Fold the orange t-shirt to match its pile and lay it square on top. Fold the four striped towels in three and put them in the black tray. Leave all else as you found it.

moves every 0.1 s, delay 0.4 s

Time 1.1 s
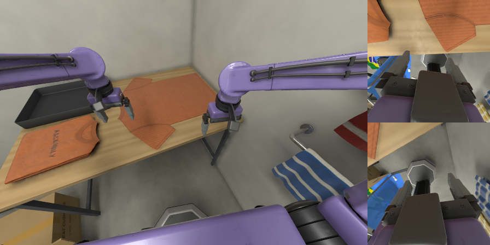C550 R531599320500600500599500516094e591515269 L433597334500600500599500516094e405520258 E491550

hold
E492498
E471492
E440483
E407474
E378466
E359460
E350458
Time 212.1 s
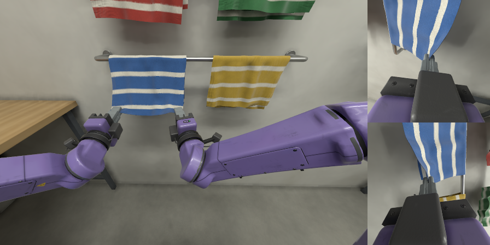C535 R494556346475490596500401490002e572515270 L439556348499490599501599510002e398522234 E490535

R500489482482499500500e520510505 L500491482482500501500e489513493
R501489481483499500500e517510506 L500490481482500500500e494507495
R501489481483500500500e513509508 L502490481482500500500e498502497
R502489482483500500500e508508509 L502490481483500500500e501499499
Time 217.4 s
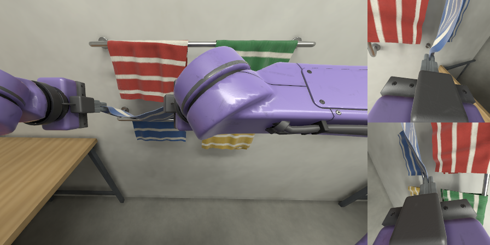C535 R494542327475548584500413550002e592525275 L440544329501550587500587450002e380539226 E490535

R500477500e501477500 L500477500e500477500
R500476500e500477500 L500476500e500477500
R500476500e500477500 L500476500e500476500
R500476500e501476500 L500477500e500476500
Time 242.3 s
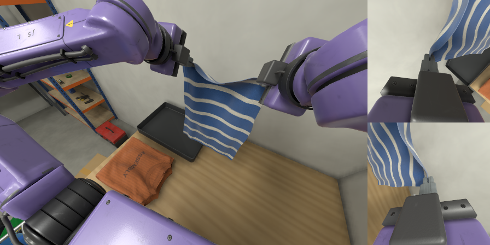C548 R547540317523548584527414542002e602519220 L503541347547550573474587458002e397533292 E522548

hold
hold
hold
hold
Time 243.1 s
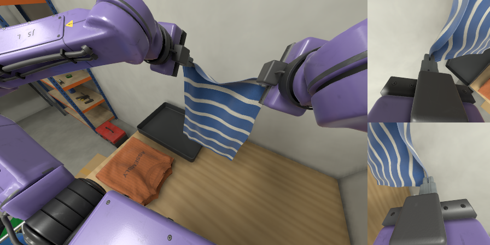C548 R547540317523548584527414542002e602519220 L503541347547550573474587458002e397533292 E522548

hold
R500500504 L500500504
R500501509501500500500e501503511 L499501509e501505507
R499502517501500499500e502505520 L498502517e501510513
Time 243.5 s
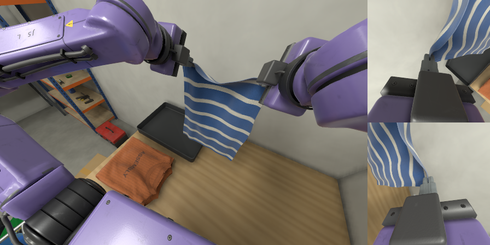C548 R547540317523548584527414542002e602519220 L503541347547550573474587458002e397533292 E522548

R499503523502500499500e500505523 L498502524e502513517
R499503529502500499500e496502523 L498502530e503515519
R499503532502500498500e494501522 L497502533501500500500e503517520
R498503533503499498500 L497503533e503514517
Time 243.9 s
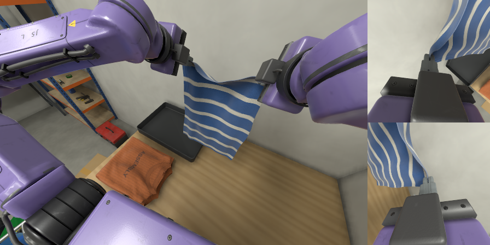C548 R547540320523548585527413542002e602520224 L502541350547550573474587458002e397535295 E522548

R498502533503499498500 L497503533501499499500e504510512
R498502532503499499500 L497502533
R499503533503500498500 L497502533
R499503533503500498500 L497502534501500500500
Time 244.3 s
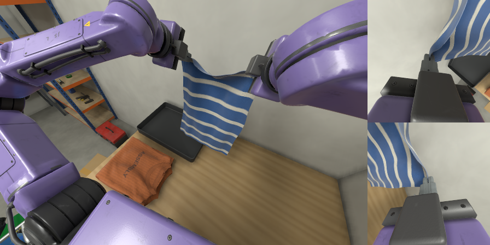C548 R547541329524546586525412540002e601521230 L502542360547550573474587458002e398539299 E522548

R499503533503500498500 L497503534
R499503533503500499500 L497502534
R499502533503499499500 L497502533501500499500
R499502533503499498500 L497502533
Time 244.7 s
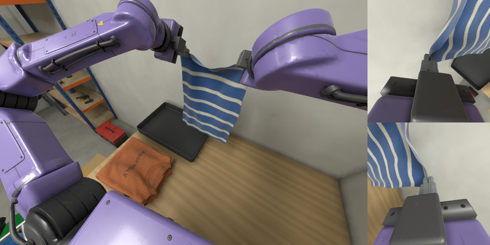C548 R546542342525542587523410537002e597522239 L500543372546549574474587458002e400542304 E522548

R499503533503499498500 L497502533
R498503533503500498500 L497503534501499500500
R498503533503500499500 L497503534
R498502533503500499500 L497502534
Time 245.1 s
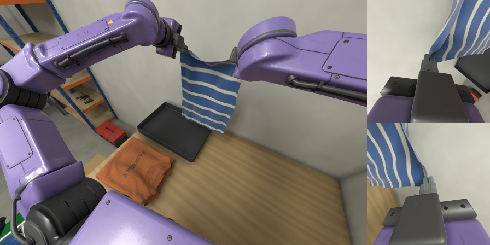C548 R546543355525539589521408534002e593523247 L499544385547548574475588459002e403542307 E522548

R499503533503499499500 L497502533501500499500
R499502533504499498500e487512521 L497502533
R499502533e487514522 L497502533
R499502533503500498500e485514521 L498502533501500500500
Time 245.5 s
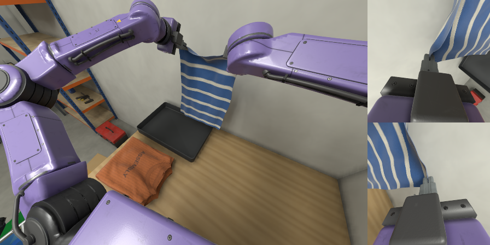C548 R545544367526535590519407531002e587525254 L498545398546548575475588459002e407543310 E522548

R499502533503500498500e483514520 L497502534
R498503533503500498500e481516519 L497502534
R498503533503499499500 L497502533501499499500
R498503533503499499500 L497502533
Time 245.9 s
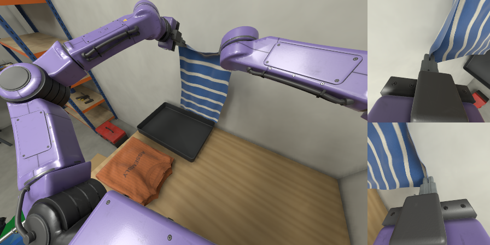C548 R545545382526531591517405528002e580531264 L497546412547547575476588460002e414544315 E522548

R499502532503500498500 L497502533
R499502530503500498500 L498502530502500500500
R499501526503500498500 L498502527
R499500520e481520512 L498501521
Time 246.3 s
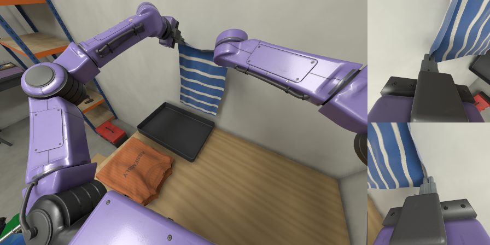C548 R544547394526528592515404525002e573537272 L496547425546547575476589460002e422546320 E522548

R499500514502500500500e486518509 L499500514
R500500507 L500499507
hold
hold
